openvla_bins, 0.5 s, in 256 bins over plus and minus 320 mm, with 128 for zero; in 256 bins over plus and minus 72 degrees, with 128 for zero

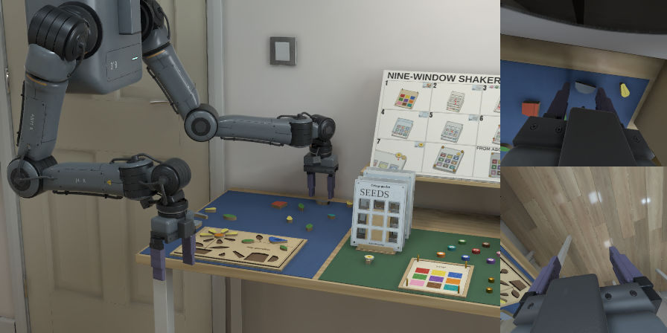R -168 222 1696, 1 96 26, -55 22 -81, 94. L 217 81 2326, 4 94 33, 92 10 -39, 50. Base. Camera 720, 0 -97 -26

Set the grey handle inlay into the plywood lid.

128 128 128 128 128 128 255 128 127 127 122 37 103 87 128 128 128
